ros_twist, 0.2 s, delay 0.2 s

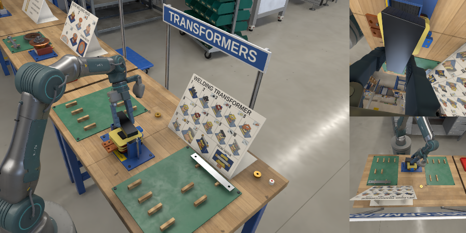R 534 167 144, -2 -50 -86, 100 -5 0, 50. Base. Camera 124 -666 929, 48 61 -63, 81 -59 4

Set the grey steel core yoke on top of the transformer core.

twist: {linear: {x: 0.003, y: 0.003, z: -0.017}, angular: {x: -0.03, y: 0.01, z: 0.08}}
gripper: {position: 0.040}
cmd_vel: {linear: {x: 0.000, y: 0.000}, angular: {z: 0.00}}
